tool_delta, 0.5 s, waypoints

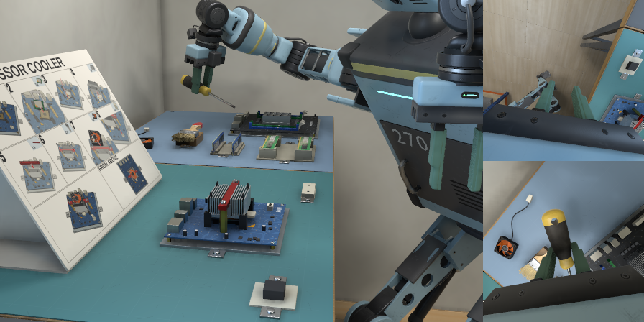R -113 218 1487, -17 98 14, 65 1 76, 30. L 261 200 619, 1 100 0, -99 1 16, 34. Base. Camera 348, 0 28 96, 100 -1 0

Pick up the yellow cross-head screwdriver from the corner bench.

R398417458520512434470 L500500500 B500500500
